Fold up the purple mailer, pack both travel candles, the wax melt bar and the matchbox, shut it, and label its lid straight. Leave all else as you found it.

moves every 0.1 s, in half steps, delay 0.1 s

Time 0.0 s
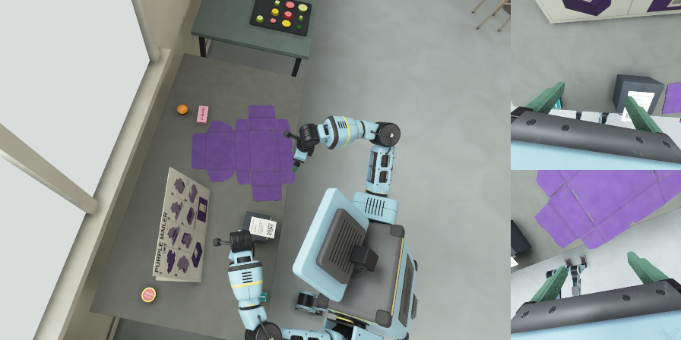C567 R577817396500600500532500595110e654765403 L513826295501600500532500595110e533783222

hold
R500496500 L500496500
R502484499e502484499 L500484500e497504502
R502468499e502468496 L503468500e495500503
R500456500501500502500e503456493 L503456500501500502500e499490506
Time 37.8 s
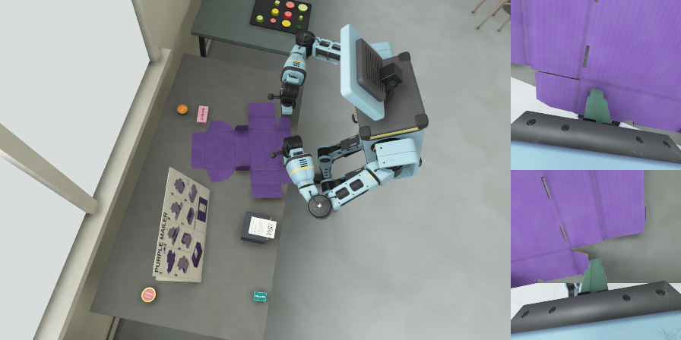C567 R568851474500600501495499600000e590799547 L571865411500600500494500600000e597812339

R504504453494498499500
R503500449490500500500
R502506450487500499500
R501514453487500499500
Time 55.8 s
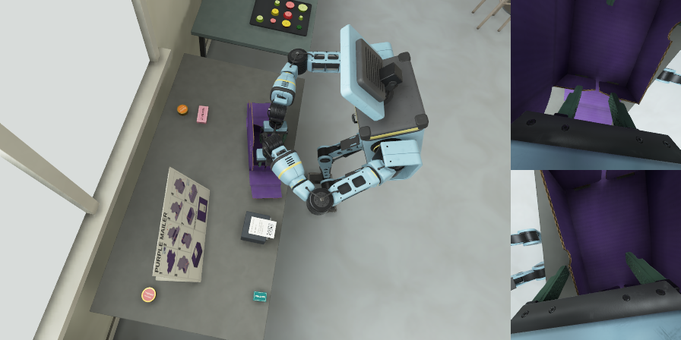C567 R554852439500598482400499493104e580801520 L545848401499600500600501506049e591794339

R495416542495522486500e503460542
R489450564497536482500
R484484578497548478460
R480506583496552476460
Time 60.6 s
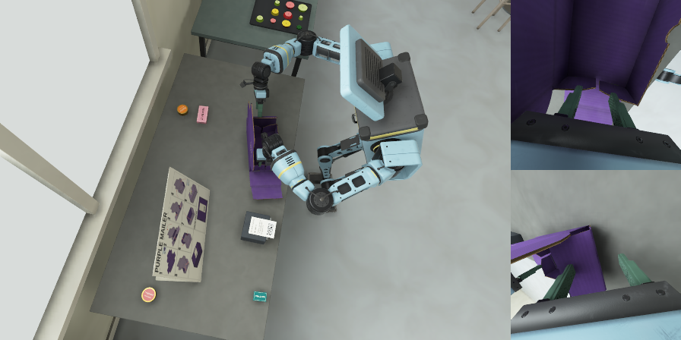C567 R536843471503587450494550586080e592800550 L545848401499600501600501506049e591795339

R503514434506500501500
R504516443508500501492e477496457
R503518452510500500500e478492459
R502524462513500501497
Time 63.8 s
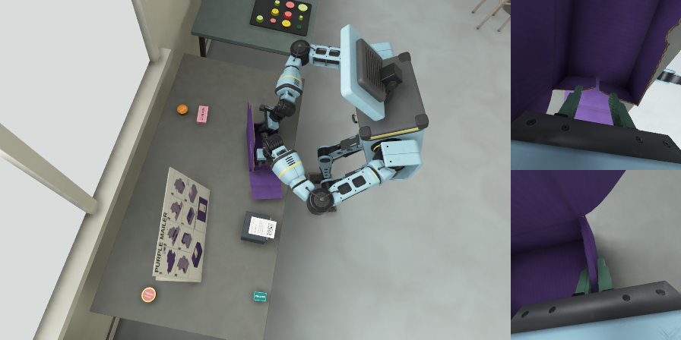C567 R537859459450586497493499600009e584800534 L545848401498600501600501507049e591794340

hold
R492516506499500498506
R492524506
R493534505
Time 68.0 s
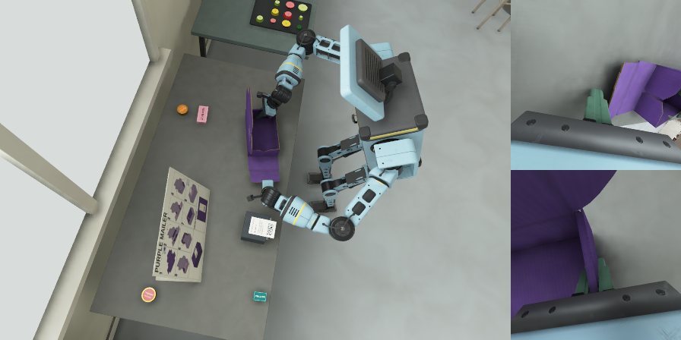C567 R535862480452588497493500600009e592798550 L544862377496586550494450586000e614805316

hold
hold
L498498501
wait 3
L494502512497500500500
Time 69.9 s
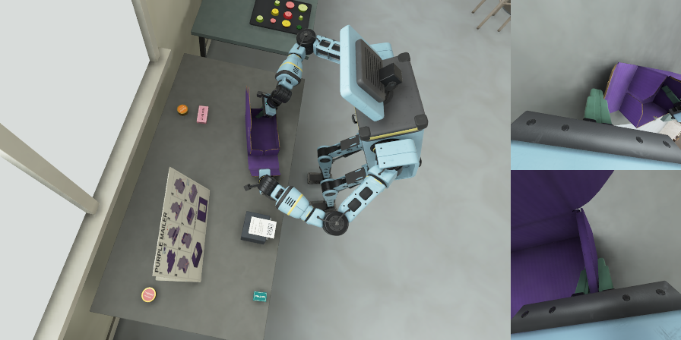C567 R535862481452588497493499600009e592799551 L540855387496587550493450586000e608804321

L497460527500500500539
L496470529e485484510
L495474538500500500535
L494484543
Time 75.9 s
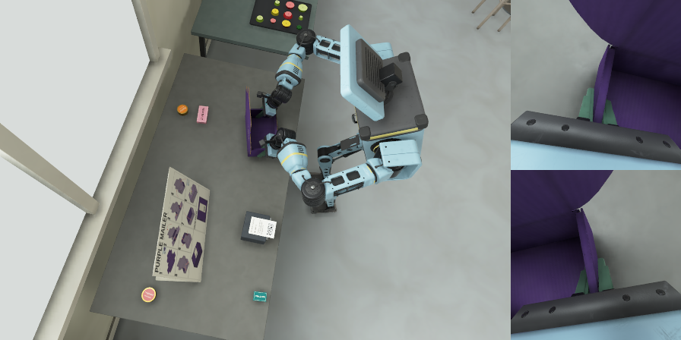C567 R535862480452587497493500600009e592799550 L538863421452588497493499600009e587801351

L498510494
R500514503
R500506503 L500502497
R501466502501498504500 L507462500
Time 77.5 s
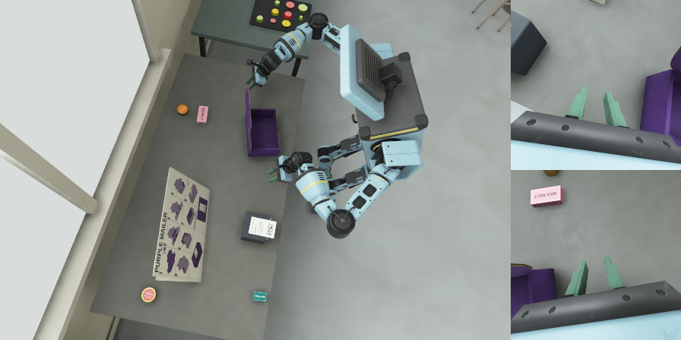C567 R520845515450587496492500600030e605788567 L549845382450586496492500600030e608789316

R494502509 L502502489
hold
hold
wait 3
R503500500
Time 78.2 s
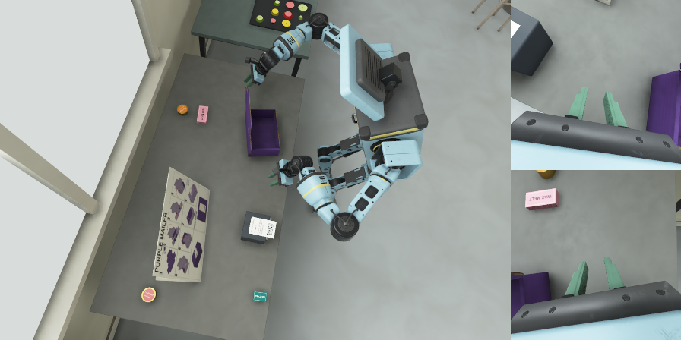C567 R519845518450586496492500600030e605788568 L549845379450587496492500600030e612789314

hold
hold
hold
B503498502
B511494506
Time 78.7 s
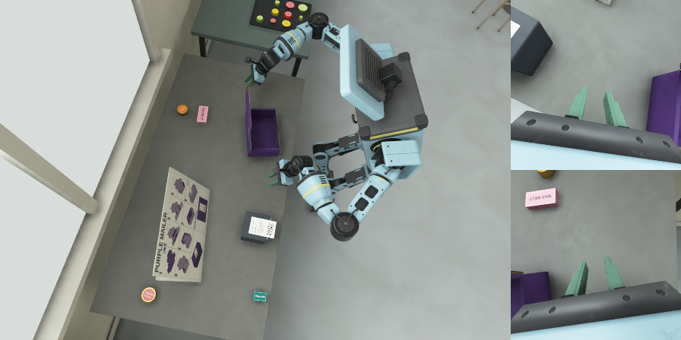C567 R519845518450586496492500600030e605788568 L549845379450586496492500600030e612789314

B523488512
R494506502 B535482518
B544478523
B551475527
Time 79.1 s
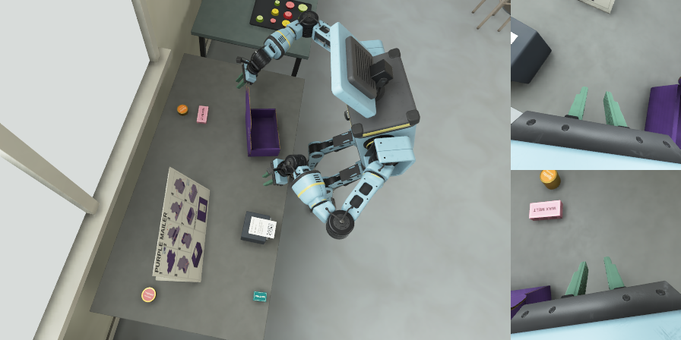C567 R504845516450586494488500599030e592788570 L541845379450586494488500599030e607789316

B555473529
B554473528
B551474527
B546477524
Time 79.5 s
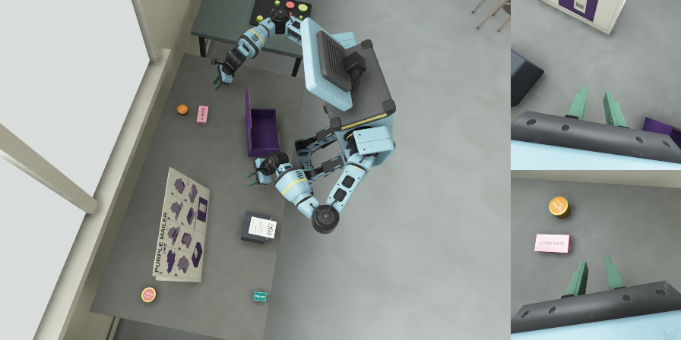C567 R474845512451587490479500598030e558788572 L522845378451587490479500598030e594789320

B537482520
B526487514
B514493508
hold
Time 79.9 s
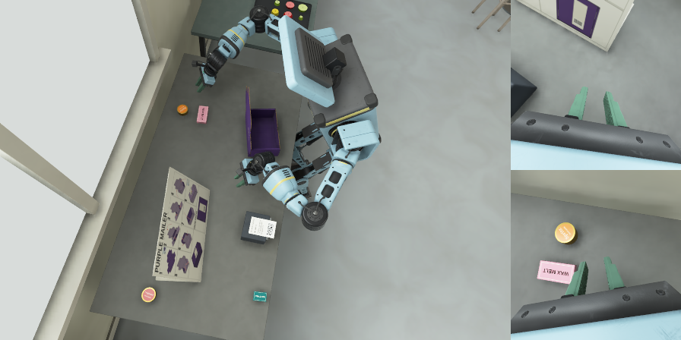C567 R455846507452587487474500597030e533788572 L510845376452587487474500597030e584789323

hold
hold
hold
hold
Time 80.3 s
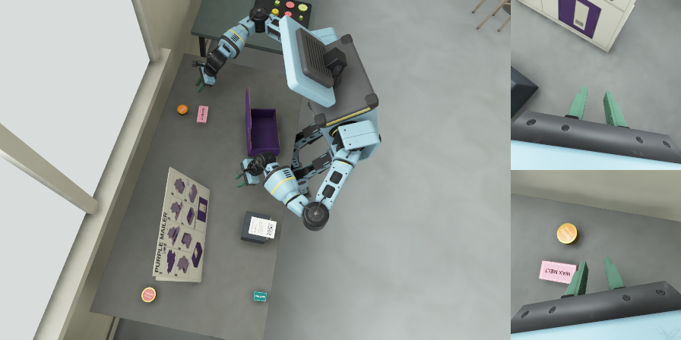C567 R456845507451586487474500597030e531788572 L511845376452586487474500596030e584789323

hold
hold
R483504465500504500540 L516488450500480500540
R466508431500508500540 L532478397500460500540
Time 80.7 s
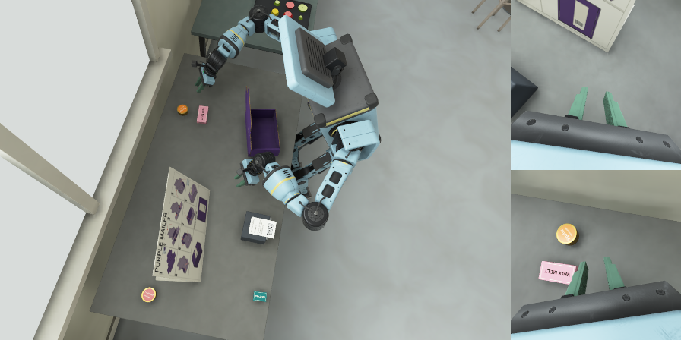C567 R455845506451586487475500597031e531788572 L511845375452587486472500596031e584789323

R462508414500510500540 L539476375500454500540
R465508419500510500540 L539478378500454500539e569478473
R470508436500510500527 L538478380500454500500
R479504456 L538484380500456500500
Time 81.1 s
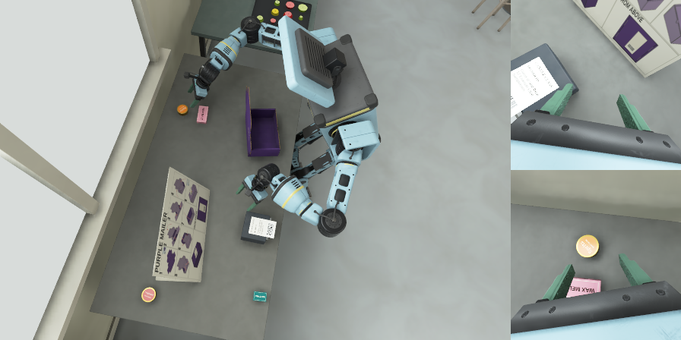C567 R447847489451587491481500598089e522791556 L519840348459587471441500581089e599786317

R488500476 L537492379500458500500
L534498378499460498500
L531504378499462498500
R501502502500502500500 L530510379500462500500
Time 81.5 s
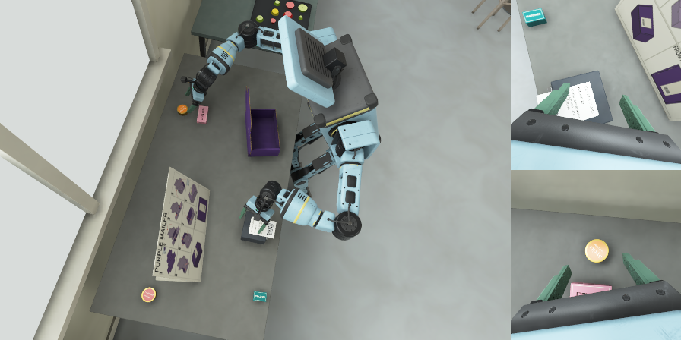C567 R444847485451587492483500599094e519792549 L526838321471587460419500558092e612785314

Re500492500 L530516379500464500500e528494498
L528520380498466501500e519496499
L527520381498468501500e512500499
R500502500 L527524381499468498500e500502500
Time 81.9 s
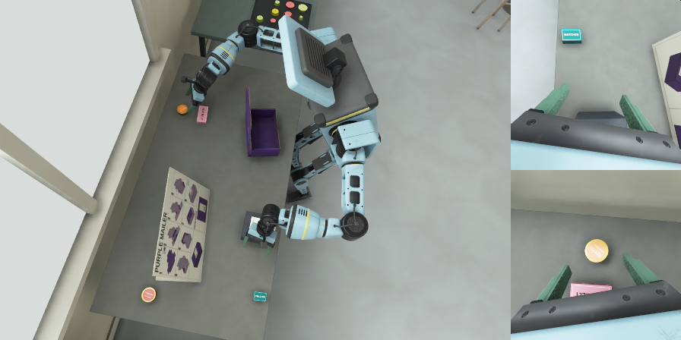C567 R445847485451587492484500599094e518790549 L533842295482587453406500535092e618784313

L525522380499468498500
L524522385500470500500
L521518407498476501500
L516512435498482501500
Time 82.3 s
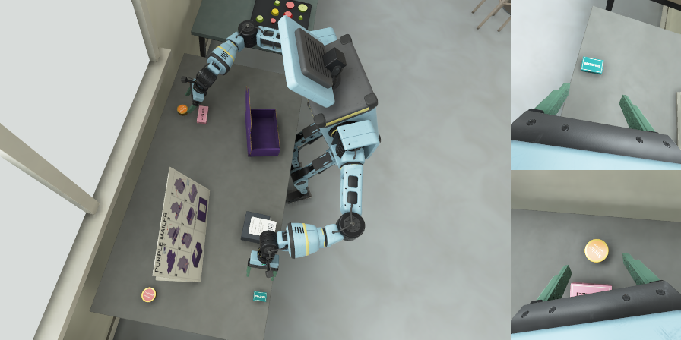C567 R444848485451587492484500599094e518791549 L538847269494587451401500512092e615785313

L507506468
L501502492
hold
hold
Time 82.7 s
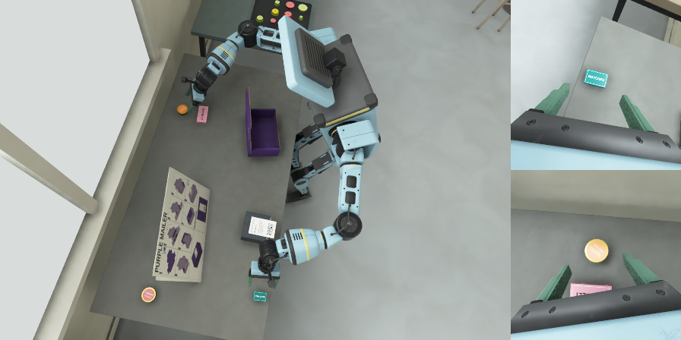C567 R444848485451587492484500599094e518791549 L540848263497587450400500506092e613786313

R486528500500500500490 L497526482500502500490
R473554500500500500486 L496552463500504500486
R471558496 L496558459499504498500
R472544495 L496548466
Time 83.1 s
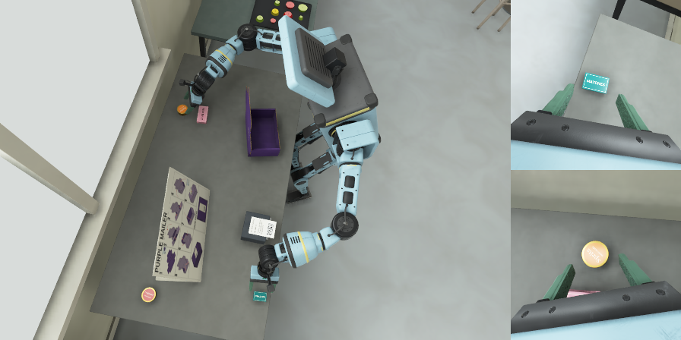C567 R441855485451587492484500599080e518794546 L539855258496587450400500508078e611788314

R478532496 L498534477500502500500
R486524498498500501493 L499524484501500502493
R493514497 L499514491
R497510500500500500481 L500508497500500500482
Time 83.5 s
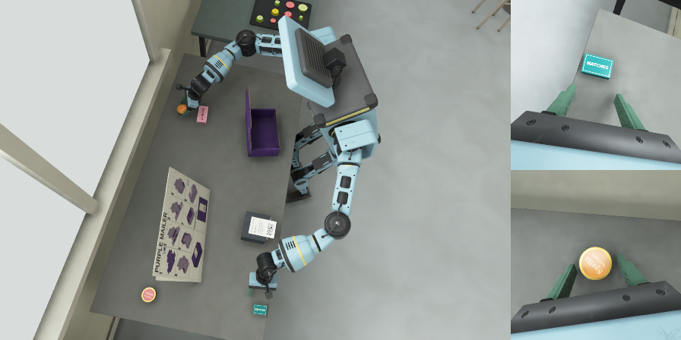C567 R437862484451587492484500599073e517798541 L539862253496587450400500509071e606792315

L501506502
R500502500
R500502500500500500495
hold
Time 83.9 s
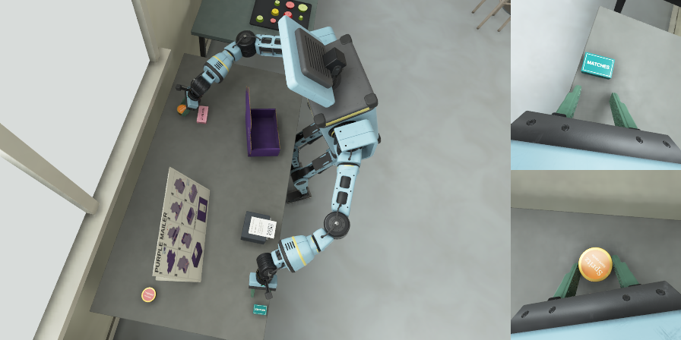C567 R436862484451587492484500599056e517799541 L539863253496587450400500509053e606792315

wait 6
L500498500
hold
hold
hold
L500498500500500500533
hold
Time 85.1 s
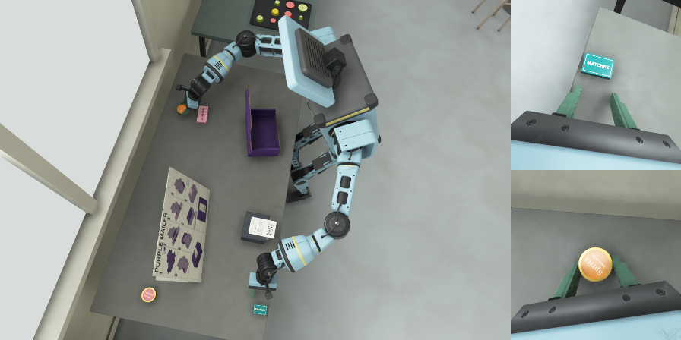C567 R436862484451587492484500599056e517799541 L539862253496587450400500509053e606792315

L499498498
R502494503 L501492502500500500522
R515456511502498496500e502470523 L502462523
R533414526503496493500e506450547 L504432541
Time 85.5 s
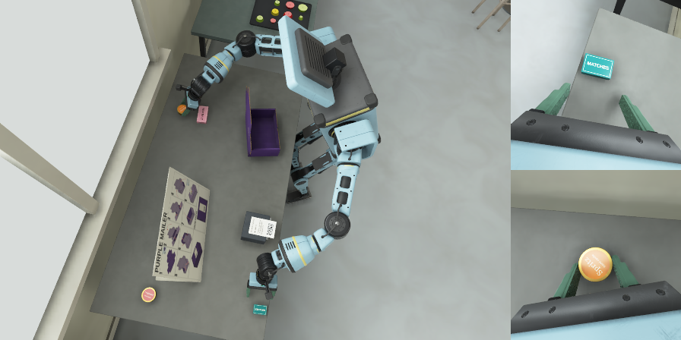C567 R437862484451587492484500599056e517799541 L539862253496587450400500509091e606792315

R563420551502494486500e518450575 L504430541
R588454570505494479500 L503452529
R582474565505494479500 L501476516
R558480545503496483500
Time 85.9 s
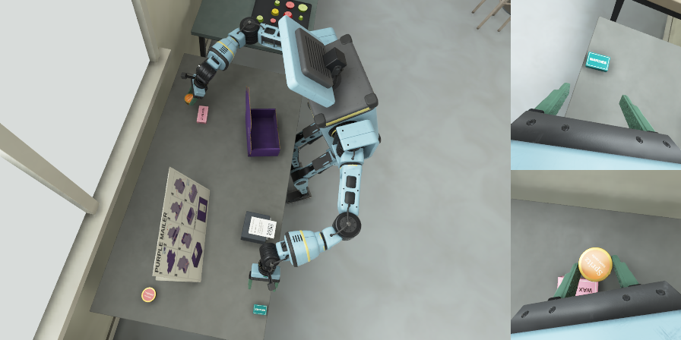C567 R450848494459591492480499598056e521789556 L540849261495587450400500509091e613787314

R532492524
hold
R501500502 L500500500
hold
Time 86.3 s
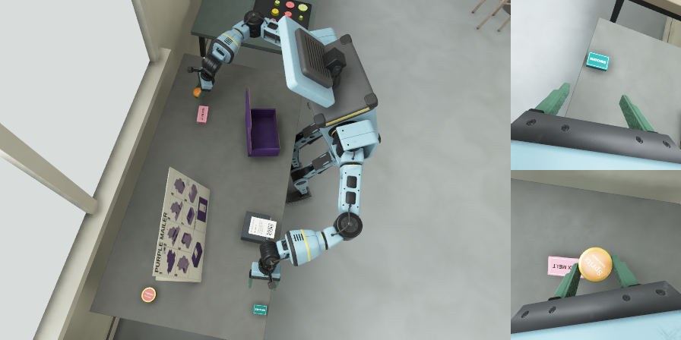C567 R458846500466594493478500598056e525788563 L540848262496587450400500509091e614787313

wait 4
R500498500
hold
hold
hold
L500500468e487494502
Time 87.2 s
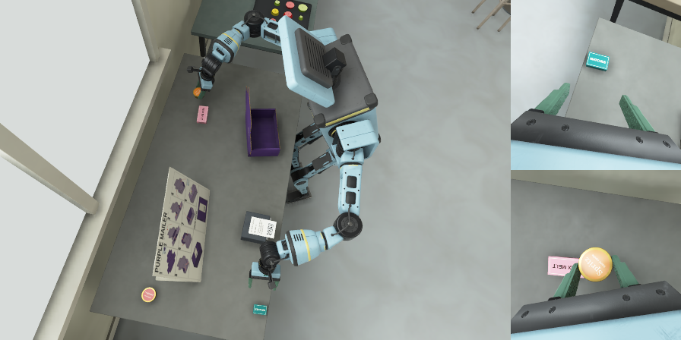C567 R458845500466594493478500598056e525788563 L540848262496587450400500509091e614787313

L501500438500502500500
L499500440
L500502458
L501498477
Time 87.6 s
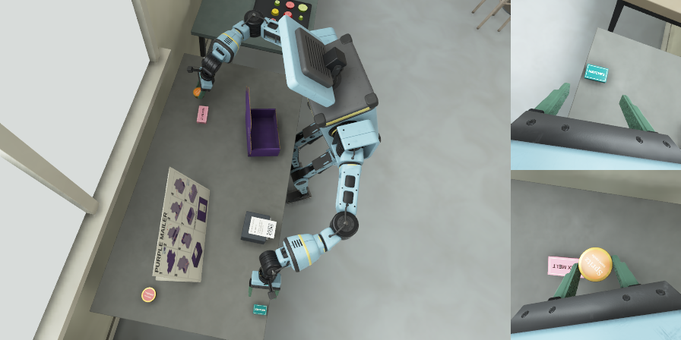C567 R458845500466594493478500598056e525787563 L540848252495587451400500510091e609786314

hold
hold
L500500500
L499506496499500498490
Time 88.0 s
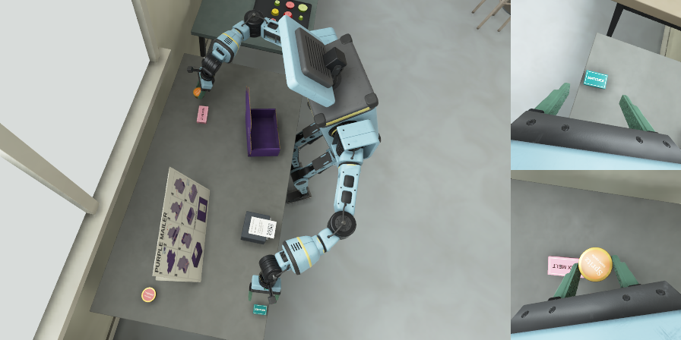C567 R458845500466594493478500598056e525787563 L540848249495587450400500510091e608787314

L497528482
L495550469500500500487
L496554466
L497546471
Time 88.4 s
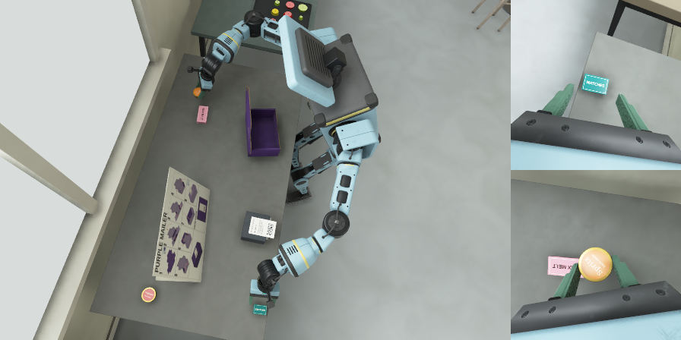C567 R458845500466594493478500598056e525787563 L539855245496587450400500509078e603789316

R501500502 L497534478
L499524484500502500493
L500516493
L500508497498500501482
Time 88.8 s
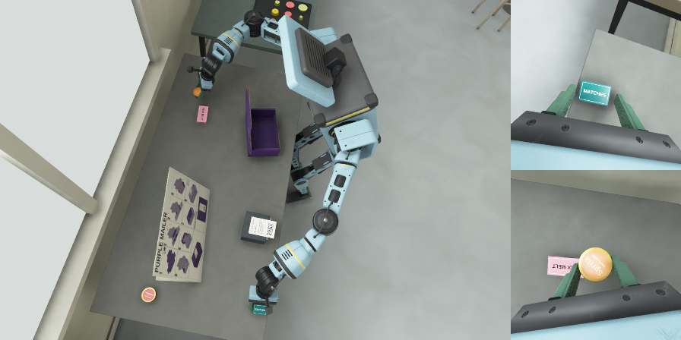C567 R458845500466594493478500598056e525787563 L539862240495587450401501510071e595795319

L500504500
L500504500500500500500
hold
hold
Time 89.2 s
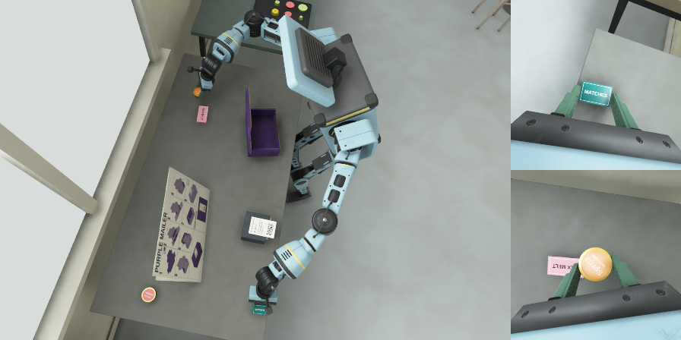C567 R458845500466594493478500598056e525787563 L539862240495586450400500510055e595795319

L500502500500500500497
hold
hold
R489490505497484507500 L500462517502504499500
R479480512494470512500 L499424533502508499500
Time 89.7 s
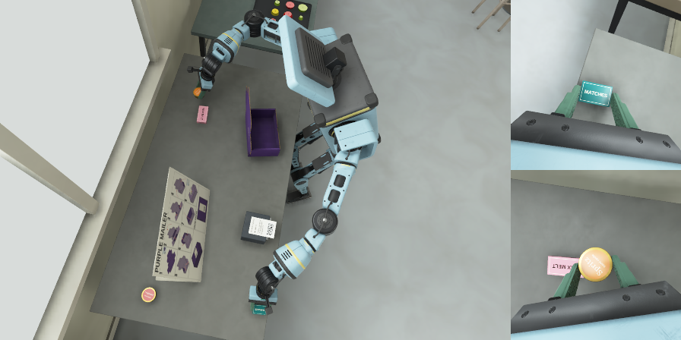C567 R458845500466594493478500598056e525787563 L539862240495586450400500510055e595795319

R477474516490468514500 L502422552500512500500
R479476515492470513500 L501452578502516499500e569464481
R479478512492468513500 L498474592503520498500
R478476513491466516500 L499478606503524498500
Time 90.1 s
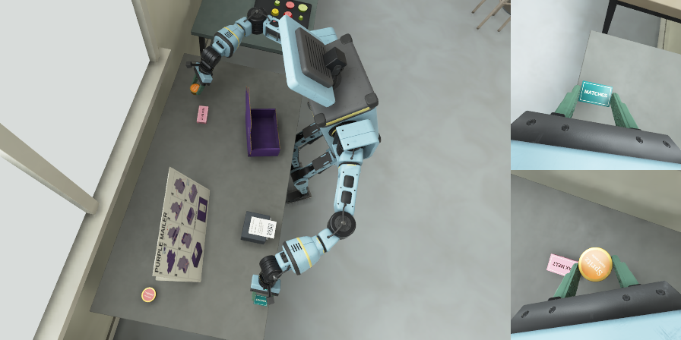C567 R453841503461590480457502590056e529787568 L539849252491587451402501519055e610787314

R474474516490464517500 L497474622503526498500
R479476515493468515500 L498470629503528498500
R485484510495476511500 L498472629503528498500
R492490503497486507500 L498472629505528497500
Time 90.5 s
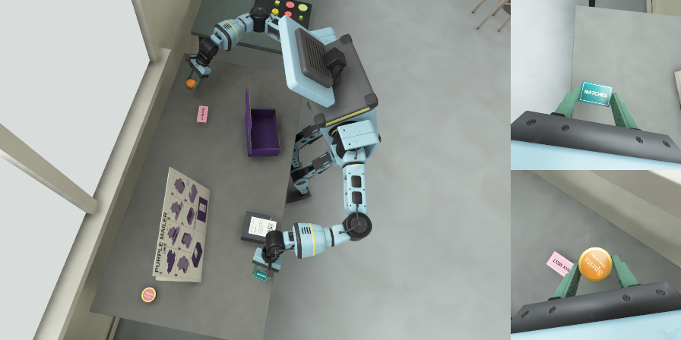C567 R449836506458583464435501576056e532788573 L539843277484588455407502538055e622784313

Re501494502 L499472630505528497500
L499472630505528497500
L497472632503528498500
L497472632502530496500
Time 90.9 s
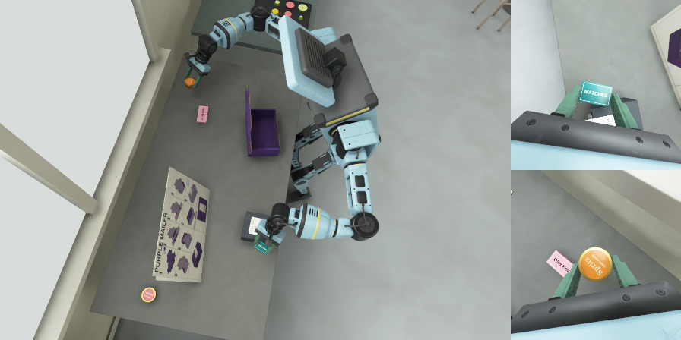C567 R448834507458582460430499572056e533787573 L539837305477589461417503556055e627782313

L499472630504530495500
L499476630505528497500e458492500
L497478632505528497500
L495480633503528498500
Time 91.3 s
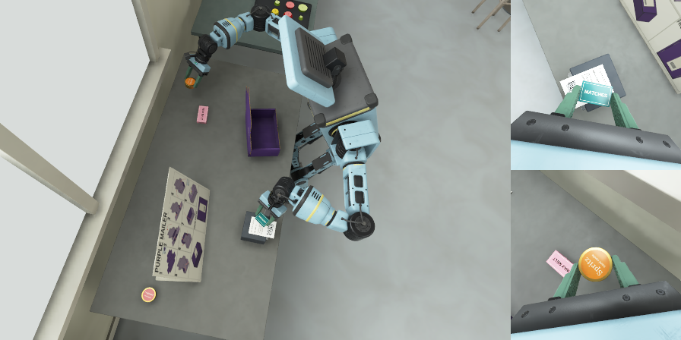C567 R448835507458582460431499572056e533787573 L539831333471590469431504573055e621782313

L495488636503528498500
L495496633504526495500e402498517
L494500631504524495500e392496527
L493506632503524498500e384500540
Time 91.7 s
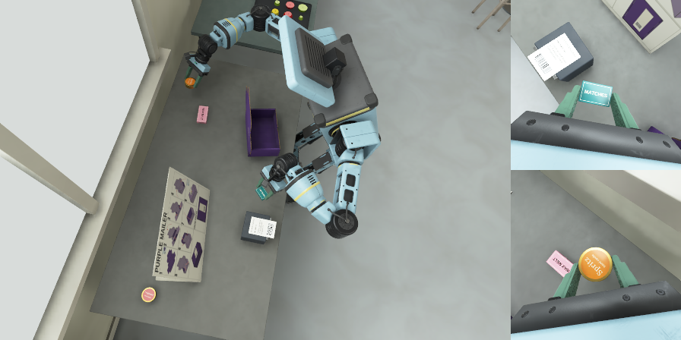C567 R448834507458582460431499572056e533788573 L538829363468592477448503585055e603781315

L494512634503526498500e384506547
L494518631503526498500e384512562
L493520629503522498500e386514575
L493522629503522498500e391516589
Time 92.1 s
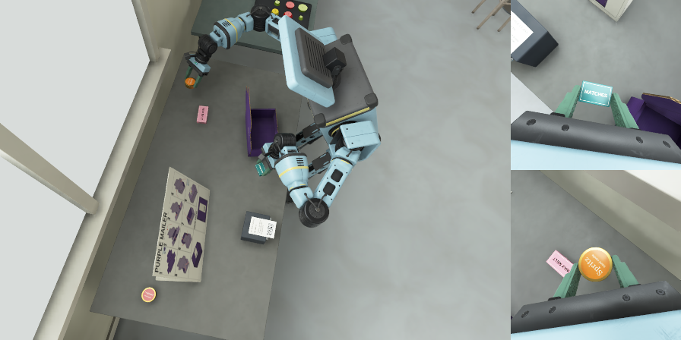C567 R448834507458582460431499572056e533787573 L537831392466593485465503594055e578782326

L493522632503524498500e400516597
L494520631503524498500e411516604
L494520627503522498500e426516603
L494518607502520499500
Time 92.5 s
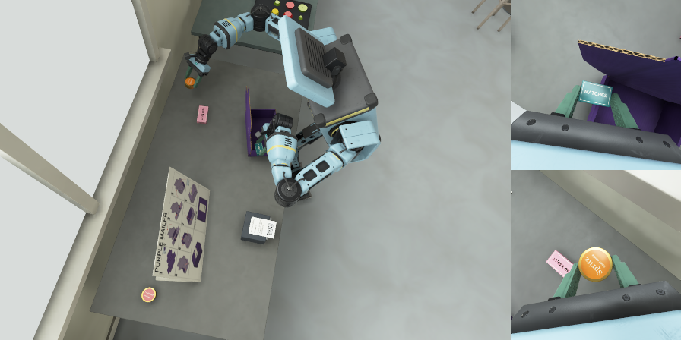C567 R447834507458582460431499572056e533788573 L536835420466594492481502598055e556786348

L498512577503514500500
R500500500 L500506542503508500500
R500500500
hold
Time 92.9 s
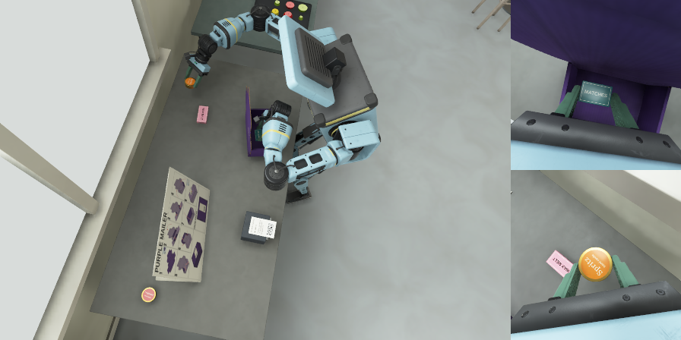C567 R447834507458582460431499572056e533788573 L535838438466594497492501600055e547788363

hold
L486530500
L471562501500502500500
L474578498
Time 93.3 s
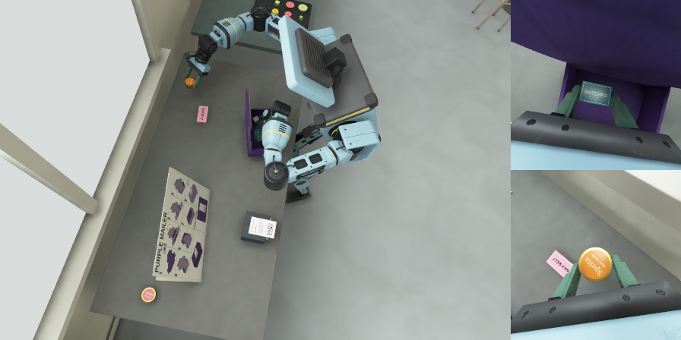C567 R448834507458582460431499572056e533788573 L534841438466594497492500600055e548790363

L487576499e507538500
L494566499e507532500
L496554501e506526501
L497538500
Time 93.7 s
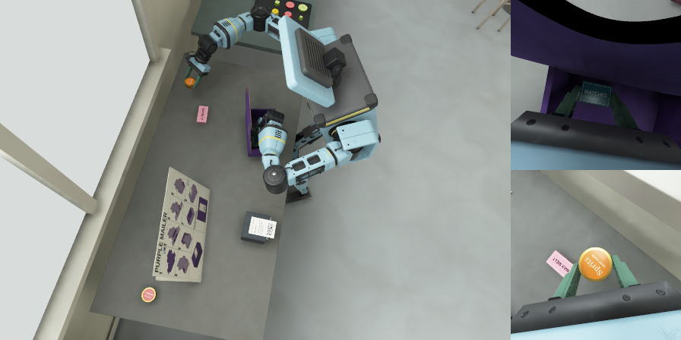C567 R447834507458582460431499572056e533788573 L530857438466594497493500600055e549798363

L500522500500500500509
L500510500
hold
L500502500
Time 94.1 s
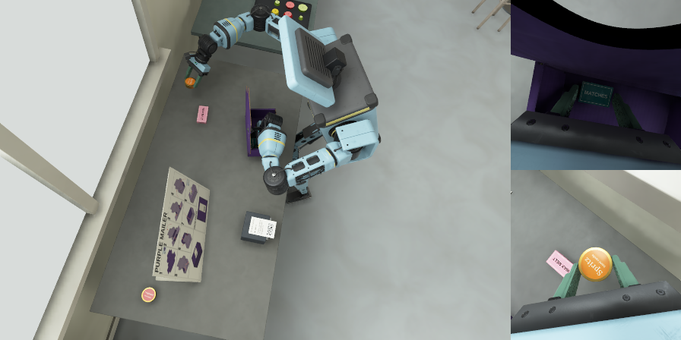C567 R448834507458582460431499572056e533788573 L530863438466594497493500600064e550801363

hold
hold
hold
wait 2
R519468516502504496500 L503446500
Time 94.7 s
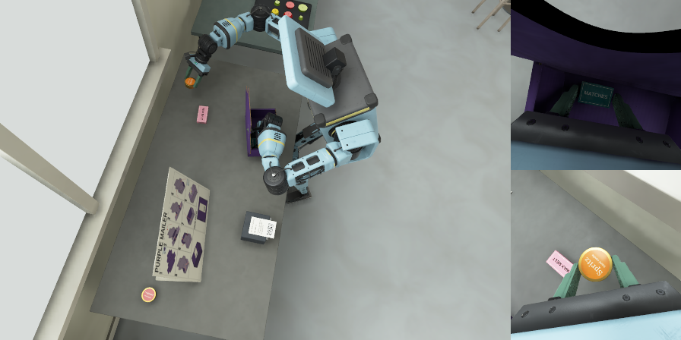C567 R447835507458582460431499572056e533788573 L530863438466594497493500600064e550802363

R539434531504508492500 L504394499e489442495
R548418540506510491500 L515376497e490428492
R546424538506512491500 L521384485e497430482
R545424537506512491500 L514416444
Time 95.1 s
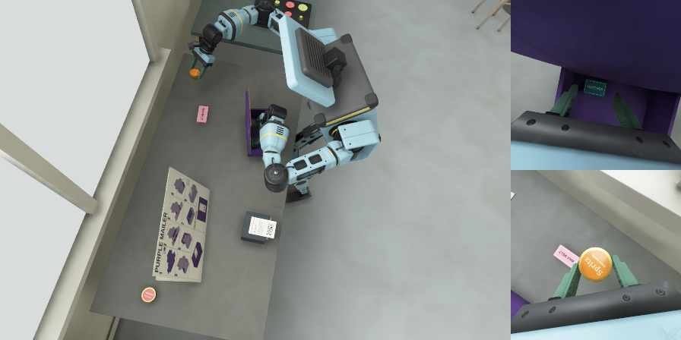C567 R456821513460585465435501576056e537783578 L532842437466594498493500600064e548792362

R544426535507510493500 L504450402
R537438528505508494500 L498468379
R525456519504506495500 L496474376
R512478511 L493478378e603484396
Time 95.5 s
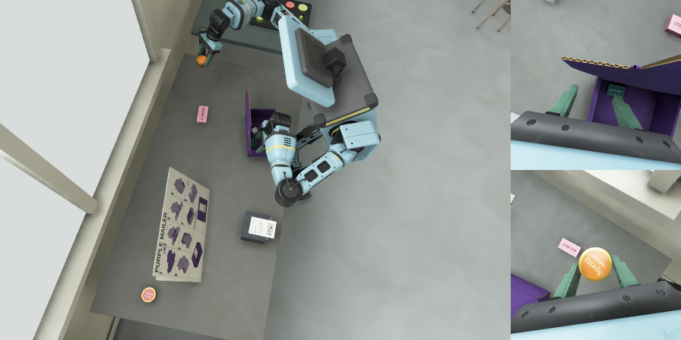C567 R464807520462588471441501581056e542777583 L533830416466594498493500600064e558784344

L491478379e607484413
L482476381499500498500e603486430
L471478386e593490445
R500502500 L464482413
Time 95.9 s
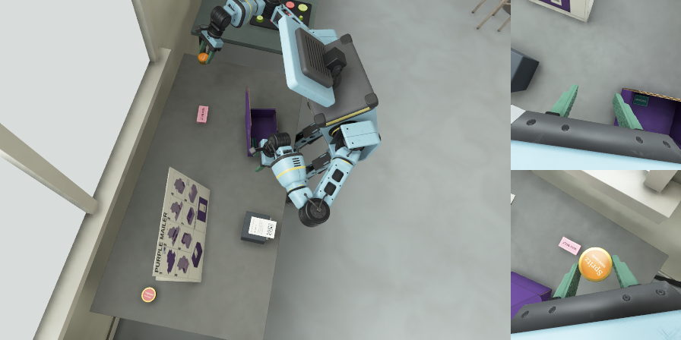C567 R465805521463588472441501581056e543776583 L530825390466594498493500600064e581781324

L464486445
L474492474
hold
hold
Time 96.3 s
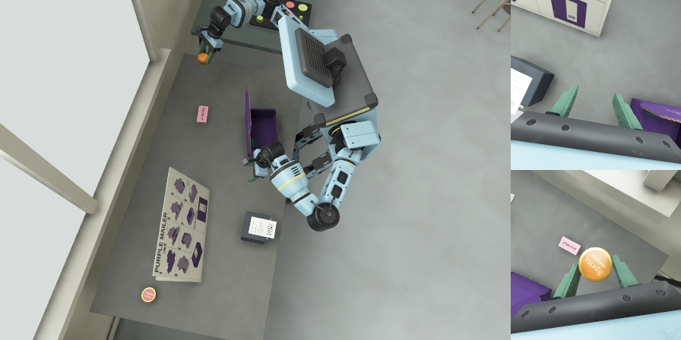C567 R465805521463589472441501581056e543777583 L523823379466594498493500600064e589780320

hold
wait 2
B500501499
B501504498
B501507497
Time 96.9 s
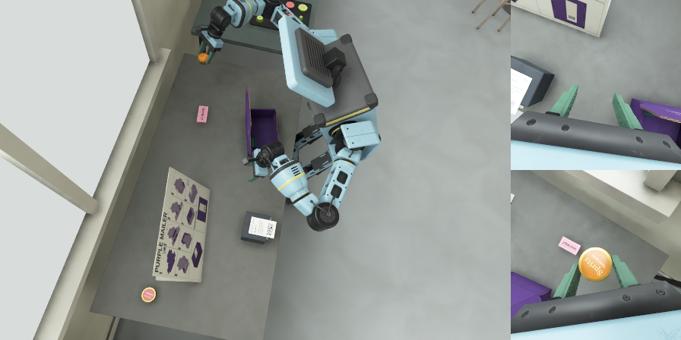C567 R465805521463588472442501581056e543777583 L523823379466594497493500600064e589780320

L500502497 B502509497
B503511496
B504513494
B504516492
